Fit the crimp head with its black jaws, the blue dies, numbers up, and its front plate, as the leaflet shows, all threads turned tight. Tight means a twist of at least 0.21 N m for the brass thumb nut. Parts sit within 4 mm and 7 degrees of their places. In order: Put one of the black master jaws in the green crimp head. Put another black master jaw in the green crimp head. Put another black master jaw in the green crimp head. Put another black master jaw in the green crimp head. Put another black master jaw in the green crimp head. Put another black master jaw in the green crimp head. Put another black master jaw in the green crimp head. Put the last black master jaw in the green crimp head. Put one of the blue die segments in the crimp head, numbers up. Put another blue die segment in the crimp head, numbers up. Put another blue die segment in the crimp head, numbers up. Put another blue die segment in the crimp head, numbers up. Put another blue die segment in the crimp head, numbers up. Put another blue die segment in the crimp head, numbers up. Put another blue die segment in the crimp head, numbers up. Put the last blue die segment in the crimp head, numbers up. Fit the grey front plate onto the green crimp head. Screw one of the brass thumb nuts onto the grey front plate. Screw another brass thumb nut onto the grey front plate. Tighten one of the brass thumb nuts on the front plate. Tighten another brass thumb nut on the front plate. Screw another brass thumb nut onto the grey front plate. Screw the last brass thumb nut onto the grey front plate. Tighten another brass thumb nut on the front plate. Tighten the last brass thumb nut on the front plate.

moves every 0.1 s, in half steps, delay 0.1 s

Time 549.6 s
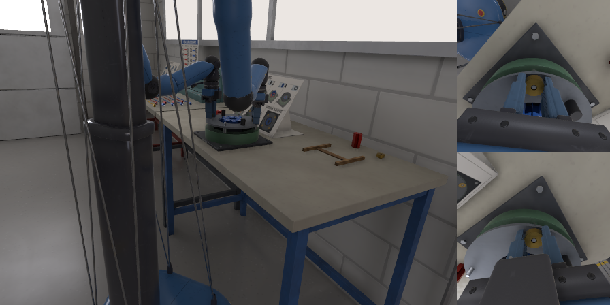C520 R531581566500600500508500400027e508542492 L481581581500600500543500590027e424541528

hold
L500500500500498500500
hold
R500500500500502500500 L500500500500504500500
R500500500500538500500 L500500500500540500500
R500500500500584500500 L500500500500582500500
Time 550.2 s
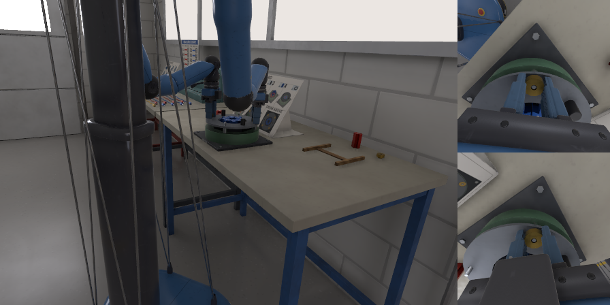C520 R531581566500600500491500400027e508542492 L480581581500600500558500582027e424541528

R500500500500606500500 L500500500500604500500
R500500500500610500500 L500500500500610500500
R501500498500610500500 L500500500500610500500
R501500498500604500500 L503500499500604500500
R499500497500566500500 L503500499500568500500
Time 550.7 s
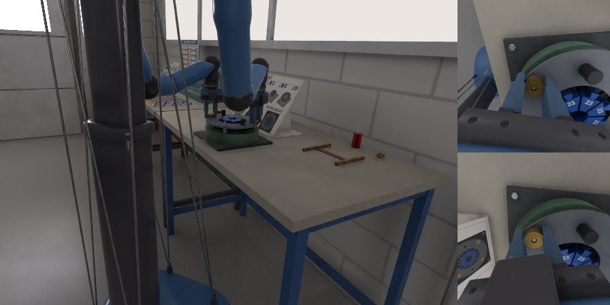C520 R531581566500600500416500446028e508541492 L480581581500600500600500506028e424541528

R498500499500526500500 L503500499500526500500
hold
hold
L500500500500500500500
hold
hold
R499500497
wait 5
R499500497500502500510 L500500500500500500511
hold
hold
